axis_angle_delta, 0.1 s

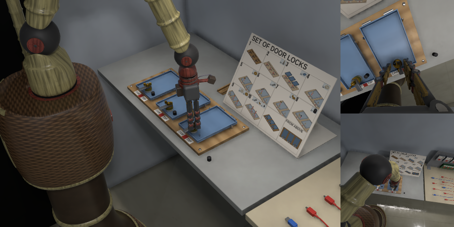R 476 -154 891, 0 0 -100, -12 -99 0, 40. Base. Camera 86 -1443 1959, 19 77 -61, 95 -31 -10

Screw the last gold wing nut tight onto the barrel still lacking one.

position: 0.0 -0.1 0.1; rotation: 0.00 0.01 1.00 11.5
base: 0.0 0.0 0.0
